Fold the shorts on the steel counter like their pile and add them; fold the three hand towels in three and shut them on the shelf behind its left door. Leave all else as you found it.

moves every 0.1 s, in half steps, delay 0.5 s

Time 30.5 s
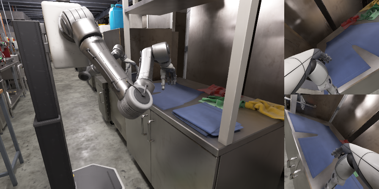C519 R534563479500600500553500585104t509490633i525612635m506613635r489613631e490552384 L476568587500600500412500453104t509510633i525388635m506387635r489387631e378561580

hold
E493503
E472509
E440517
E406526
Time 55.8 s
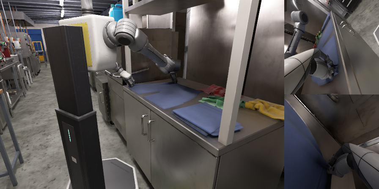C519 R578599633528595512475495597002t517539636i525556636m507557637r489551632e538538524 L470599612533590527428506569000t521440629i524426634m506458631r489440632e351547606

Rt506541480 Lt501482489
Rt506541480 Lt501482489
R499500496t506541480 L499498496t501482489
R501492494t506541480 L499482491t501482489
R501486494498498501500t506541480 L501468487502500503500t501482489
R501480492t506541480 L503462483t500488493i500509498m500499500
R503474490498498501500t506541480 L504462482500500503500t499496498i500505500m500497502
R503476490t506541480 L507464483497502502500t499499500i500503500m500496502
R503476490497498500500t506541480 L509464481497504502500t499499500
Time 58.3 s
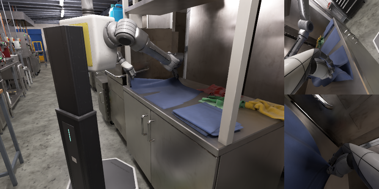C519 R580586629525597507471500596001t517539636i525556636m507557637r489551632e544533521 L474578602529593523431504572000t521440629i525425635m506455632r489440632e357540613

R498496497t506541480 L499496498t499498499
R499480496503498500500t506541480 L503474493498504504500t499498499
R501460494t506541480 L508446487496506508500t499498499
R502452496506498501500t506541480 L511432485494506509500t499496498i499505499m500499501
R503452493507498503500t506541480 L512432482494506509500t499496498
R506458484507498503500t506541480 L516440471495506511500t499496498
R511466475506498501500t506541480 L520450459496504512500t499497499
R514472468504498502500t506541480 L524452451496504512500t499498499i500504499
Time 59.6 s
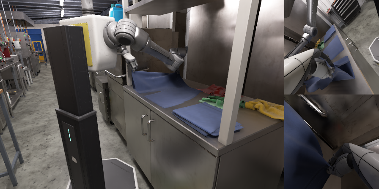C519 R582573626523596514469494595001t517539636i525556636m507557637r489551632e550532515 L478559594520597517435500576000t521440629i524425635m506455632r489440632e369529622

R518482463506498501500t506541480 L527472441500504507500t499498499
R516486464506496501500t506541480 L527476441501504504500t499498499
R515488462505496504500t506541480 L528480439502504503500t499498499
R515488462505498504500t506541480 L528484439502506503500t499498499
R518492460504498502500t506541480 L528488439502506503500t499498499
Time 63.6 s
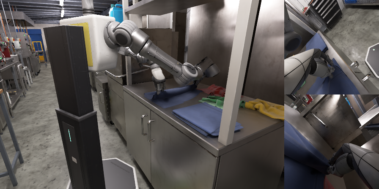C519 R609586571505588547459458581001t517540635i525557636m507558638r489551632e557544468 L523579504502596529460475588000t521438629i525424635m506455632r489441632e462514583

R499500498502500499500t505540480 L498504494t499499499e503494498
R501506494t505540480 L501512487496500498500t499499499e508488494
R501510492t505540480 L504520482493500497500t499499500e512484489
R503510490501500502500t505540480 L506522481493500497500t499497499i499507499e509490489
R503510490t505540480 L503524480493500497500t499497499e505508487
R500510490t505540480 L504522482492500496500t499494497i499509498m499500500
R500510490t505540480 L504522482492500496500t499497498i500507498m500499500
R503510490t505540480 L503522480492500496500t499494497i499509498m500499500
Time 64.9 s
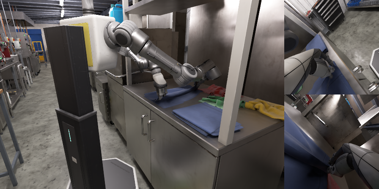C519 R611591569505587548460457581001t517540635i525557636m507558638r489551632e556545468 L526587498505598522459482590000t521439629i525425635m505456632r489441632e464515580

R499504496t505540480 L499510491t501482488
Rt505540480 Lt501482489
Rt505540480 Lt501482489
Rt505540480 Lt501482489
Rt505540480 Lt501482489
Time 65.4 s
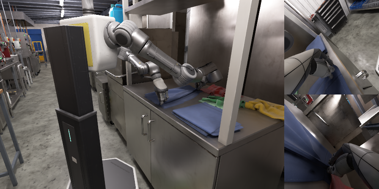C519 R613595566504587549460457581001t517540635i525557636m507558638r489551632e556546470 L527595493509599514458491590000t521438629i525425635m506457631r489441632e462523577

Rt505540480 Lt501482489
Rt505537483i496480491m499486493r500502500 Lt501485491i499515496m500499500r500499500
Rt502519492i499494497m499497496r500508500 Lt498503499i500510498m500492502r500493500
Rt499496498i500512500m499512499r500519500 Lt495523504i500503500m501471507r500492499
Rt498485499i500516499m499515499r500521500 Lt495528505i500500501m501471504r500488500
Rt497483499i499518499m500515498 Lt495530504m501481502r500490500
R496498498t498488500i500509499m500507499 Lm500491499r500492500
Rt499497500i500502500 Lt499508501m500495500r500496500
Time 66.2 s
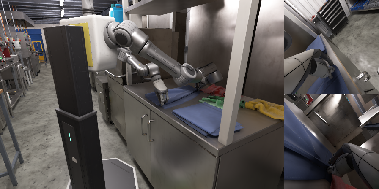C519 R613596566505587548460457581002t517540635i525557636m507559638r489553632e556546470 L528596492510599512458493591000t521438629i524425635m505457631r489441631e461525577

Rm500499500
Rm500499500 Lm500499500
hold
hold
hold
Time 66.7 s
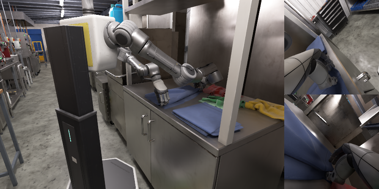C519 R613596566505587548460457581034t515526634i525576635m506576635r489575631e556546470 L528596492510599512458493591031t515473634i525425636m506426635r489425631e461525577

hold
hold
Rt500500501
hold
hold
Rt500499500
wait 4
R496498501
Rt500498500
hold
hold
R495460493495502496500t500497500i500501500m500501500r500502500 L496462498499496498500
R494424487491504494500t499493500i500504500m500505500r500505500 L493426500497492500500t499503499i500496499m500496500r500496500
R491414477488506494500t499492500i500508500m500508500r500508500e519472444 L486420508497486500500t499507499i500492499m500493500r500493500e506446530
R485428472488508496500t499495500i500506500e516470447 L478434518499482498500m500493500r500493500e502442538
R478450462490508500500 L466454539497476500500i500496500e482466550
R468472452490508503500 L453474558497470500500e458502562
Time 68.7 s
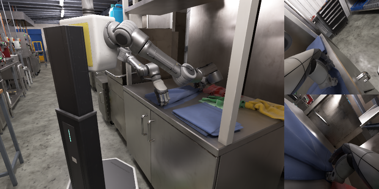C519 R613596566505587548460457581033t515526634i525575635m506575635r489575631e556546470 L528596492510599512458493591033t514474635i525425636m506425635r489425631e461525577

R465482447491510504500 L445484568497468500500
R465482447491510504500 L443486568497466500500
R466480446491508504500 L444486567498466501500
R467482443489508505500 L444486567498466501500
R467484443489510505500 L445486568498466501500
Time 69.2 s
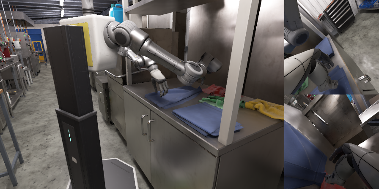C519 R611579559511592538463468587048t513518634i525583635m506583635r489583632e559540454 L523579496509599511445496584047t514480634i525418635m506417635r489417631e460515586

R466484446489510505500 L444486567498468501500
R467482447490508503500 L444486567498466501500
R466482446490508503500 L445486568498466501500e437508535
R466482446489510505500 L445484568498466501500e435502536
R466484446489510505500 L444484567498466501500
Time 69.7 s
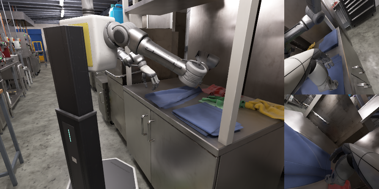C519 R602575543511595528473476593049t513518634i525583635m506583635r489584632e557536435 L509575515507599510422499563048t513481634i525418635m506417635r489417631e443522602

R466482446488510504500 L444486567498466501500
R468482449488508504500 L449488563501470502500
R480490468 L465494540501480502500
hold
L498500501
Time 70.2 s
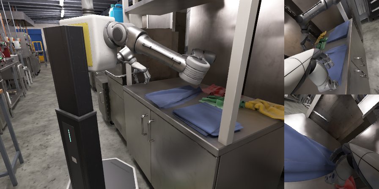C519 R593571528509598518482484597049t513518634i525583635m506583635r489584632e553529419 L495570533504600509407501536048t513481634i525418635m506417635r489417631e424526614

hold
hold
hold
R494494499 L493500500
R494496499
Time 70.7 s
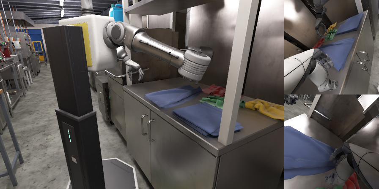C519 R587568518508599510488491599049t513518634i525583635m506583635r489584632e550523410 L485568545502600508401501515048t513481634i525418635m506417635r489417631e410528618

hold
hold
hold
hold
R495496506 L493498505 B500500499
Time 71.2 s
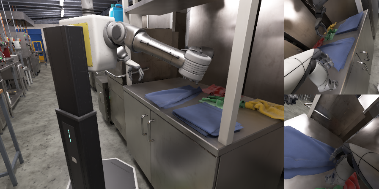C519 R588568518508599510488491599049t513518634i525583635m506583635r489584632e550523410 L485568545501600509401500515048t513481634i525418635m506417635r489417631e410528619

R492496520500498500500 L489498513500498500500 B498498495
R490498534500496500500 L485498520500496500500 B496496490
R489498540500496500500 L485498521500494500500 B495495487
R490496537500496500500 L487498519 B495496487
R494496525 L489500516500496500500 B497497491
R494496512
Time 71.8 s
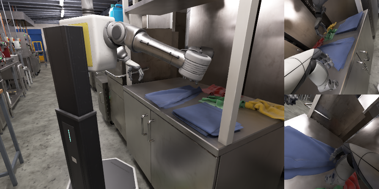C519 R587568518508599510488491599049t513518634i525583635m506583635r489584632e550523411 L485568545501600509401500515048t513481634i525418635m506417635r489417631e410528619

hold
hold
hold
hold
R496496498 L496496498
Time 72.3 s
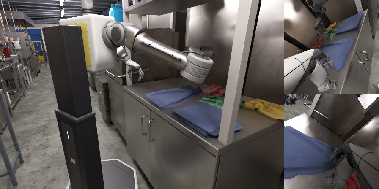C519 R588568518508599510489491599049t513518634i525583635m506583635r489584632e552525410 L485568545501600508401500515048t513481634i525418635m506417635r489417631e410527618

R497486500e501490504 L497486500e498486501
R498470501e501474504 L498472501e500470500
R497454500e502460503 L497458500e500458500
R496446498e504454502 L496448498e502452503
R496446498e505454504 L497446500e504450502
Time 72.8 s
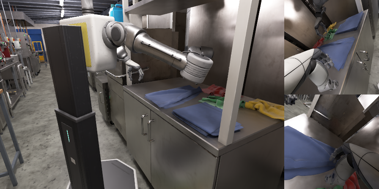C519 R588568518508599510489491599049t513518634i525583635m506583635r489584632e552526410 L485568545501600508401500515048t513481634i525418635m506417635r489417631e410527618

R497452500e504458505 L497454500e501454502
R498456501e502460506 L497456500e500456500
R497458500e501460504 L497460500e497458500
R497466500e498464504 L497468500e496464498
hold
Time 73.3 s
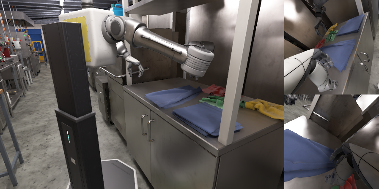C519 R588559518508599510489491599049t513518634i525583635m506583635r489584632e552517410 L485559545501600508401500515048t513481634i525418635m506417635r489417631e410519619

hold
L497498500
hold
hold
hold
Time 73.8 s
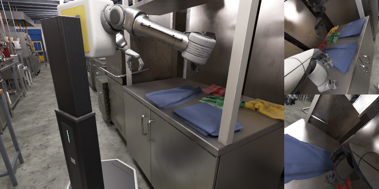C519 R588548518508599510489491599049t513518634i525583635m506583635r489584632e552506410 L485548545501600508401500515048t513481634i525418635m506417635r489417631e410508618

Le487542483
Le473590458
Le471610439
Le475612428
Le481608416
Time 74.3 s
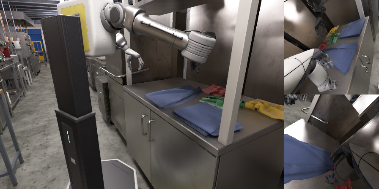C519 R588548518508599510489491599049t513518634i525583635m506583635r489584632e552506410 L485548545501600508401500515048t513481634i525418635m506417635r489417631e410507618

Le485602405
Le490594396
Le497586388
Le504576381
Le507566375
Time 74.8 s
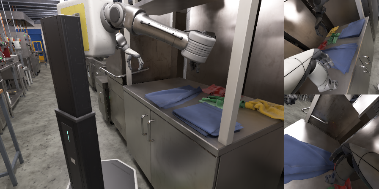C519 R588548518508599510489491599049t513518634i525583635m506583635r489584632e552506410 L485548545501600508401500515048t513481634i525418635m506417635r489417631e404528607

Le514554371
Le515536392
hold
hold
hold
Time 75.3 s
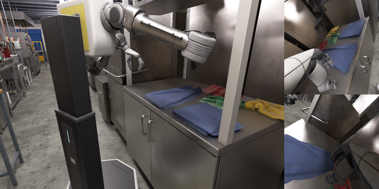C519 R588548518508599510489491599049t513518634i525583635m506583635r489584632e552506410 L485548545501600507401500515048t513481634i525418635m506417635r489417631e401553579

R477518500498498501500t501505500i500497500m500498500r500497500 L520514520500490500500t499503500i500497500m500498500r500498500e502492526
R458538497495496504500t501507500i500495500m500495500r500495500 L544530534497480500500t499506500i500494500m500495500r500494500e502482554
R453548498495496504500i500495500r500495500 L553536542496478498500t499509500i500491500m500491500r500491500e503476566
R453550498494494502500t500501500i500499500m501500500r500496500 L554534544496478498500t498510500i500490500m500490500r500490500e506474566
R453548498494494502500t500506499i500497500m500499500 L554534544496476498500t498511500i500489500m500489500r500490500e511470563
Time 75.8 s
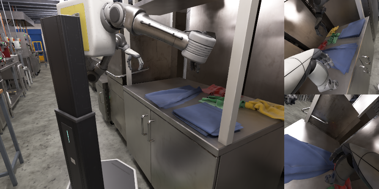C519 R588548518508599510489491599049t513518634i525583635m506583635r489584632e552506410 L485548545501600508401500515048t513481634i525418635m506417635r489417631e402561558

R453546498495494504500t500501500i500499500 L554534544495476496500t498511500i500489500m500490500r500489500e513468559
R452548497495496504500t500502500i500498500m500499500 L553534545495476496500t498511500i500490500m500490500r500489500e514472545
R452548497495496504500t500498500i500501500m500498500 L551534544495476496500t498510500i500494501m500490500r500490500e520482522
R453548498495494504500t500498500i500501500 L553534542496476498500t499509499i500492500m500490500r500492500e524480522
R456544499495494504500i500501500 L551532539498478497500r500494500e526480518
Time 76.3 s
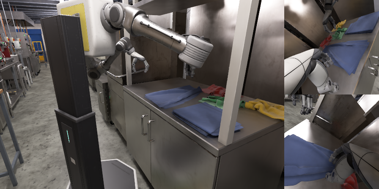C519 R579558518505600506486495599038t514525634i525578635m507579635r489578632e549510410 L496555554499600506400500499066t512490634i525408635m506408635r489407631e404556571

R472526499i500499500 L531520527498486497500i500496499e516490508
R487508500498500501500i500499500
hold
hold
hold
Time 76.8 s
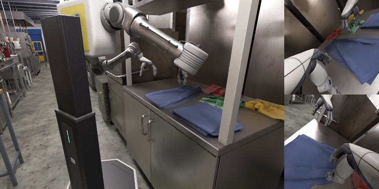C519 R567571517501600502481499598035t514526634i525577635m507577635r489577632e545517410 L511565565499600501403499477100t509507634i525392636m506391635r489390631e409549581

hold
R500498500 L500498500
R500500500 L502498499
L500498500
hold
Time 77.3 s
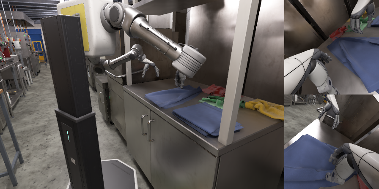C519 R563575517500600500480500598035t514525634i525576635m507576635r489577632e544520410 L515568569500600500404500471104t509510633i525388635m506388635r489387631e411548582

hold
hold
R498498501
R496498505 L495498504 B499499498
R496498511500498500500 L492498509500498500500 B499499496
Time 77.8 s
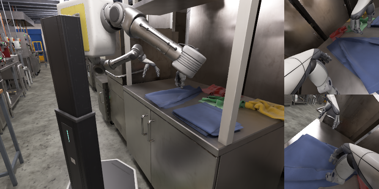C519 R564576517500600500480500598035t514525634i525576635m507576635r489577632e544520410 L516568569500600500404500471104t509510633i525388635m506388635r489387631e411548582

R495496516 L490498513 B498498495
R493496523500496500500 L486498518500496500500 B497497493
R490498529 L483498521 B496496491
R489498532502496499500 L482498525502496499500 B496496489
R487498539502494499500 L480498529502494499500 B495496487
R487496544500494500500 L477498535500494500500 B494495485
R487496550500494500500 L475500539500494500500 B494494484
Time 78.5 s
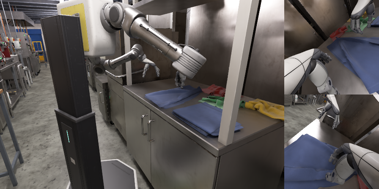C519 R564575518500600500480500598035t514525634i525576635m507576635r489577632e544520411 L516568569500600500404500471104t509510633i525388635m506388635r489387631e411548582

R486498554500492500500 L473500542500492500500 B494494482
R485498556500492500500 L472498544500492500500 B493493481
R483498562501492499500 L470498547500492500500 B492493480
R481496564501492499500 L467498550500492500500 B491493479
R481496566501492499500 L467498552500492500500 B491492478
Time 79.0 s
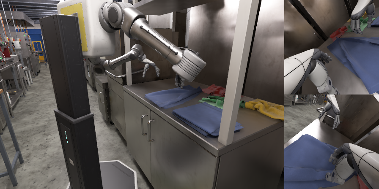C519 R564576518500600500480500598035t514525634i525576635m507576635r489577632e544524410 L516568569500600500404500471104t509510633i525388635m506388635r489387631e411548581

R482496569501492499500 L466498554500490500500e467490524 B491491477
R483498570500490500500 L466498553501490501500 B491492476
R483498571500490500500 L465498558501490501500 B491492476
R480496573500490500500 L463498559500490500500 B491491476
R478496574501490498500 L464498556500490500500 B491491476
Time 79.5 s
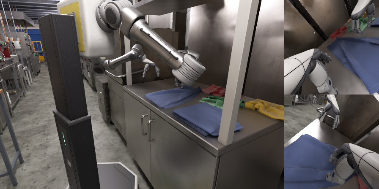C519 R564576518500600500480500598035t514525634i525576635m507576635r489577632e544528411 L516568569500600500404500471104t509510633i525388635m506388635r489387631e410548581

R481496573501492498500 L462498555500492500500 B491492476
R481496572501492498500 L463498555500490500500 B491492476
R480498571500490500500 L464500556500490500500 B491492476
R483498570500490500500 L467500555500492500500 B491492477
R483498569501492498500 L467498553501492498500 B491492477
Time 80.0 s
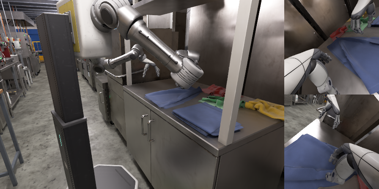C519 R564576518500600499479501598035t514525634i525576635m507576635r489577632e543531411 L516568569500600500404500471104t509510633i525388635m506388635r489387631e410546580

R482498565501492498500 L469498549500490500500 B491492478
R483496561503492499500 L471496548502490501500 B492492479
R485496557503492499500 L471498545502492501500 B493493481
R488498554500494500500 L475500541500494500500 B493494482
R488498551500494500500 L476500539500494500500 B493494483
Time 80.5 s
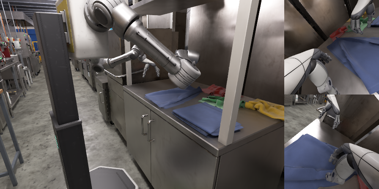C519 R564576518500600499479501598035t514525634i525576635m507576635r489577632e541532413 L516568569500600500404500472104t509510633i525388635m506388635r489387631e409544579

R487496546501494498500 L476498537500494500500 B494494484
R487496539501494498500 L479496529500494500500e481488512 B495495486
R491498534 L484498525500494500500e484488512 B495496488
R493498530500496500500 L486500522 B496496490
R494498524 L487500520502496501500 B497497492
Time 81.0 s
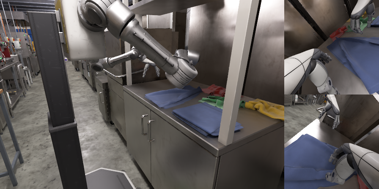C519 R564576517500600500480500598035t514525634i525576635m507576635r489577632e538531413 L516568569500600500404500472104t509510633i525388635m506388635r489387631e408542578

R493498517500498500500 L490498515 B498498494
R496498512 L494498508 B498498495
R497496505503498499500 L496496504
hold
R499498497500500500500
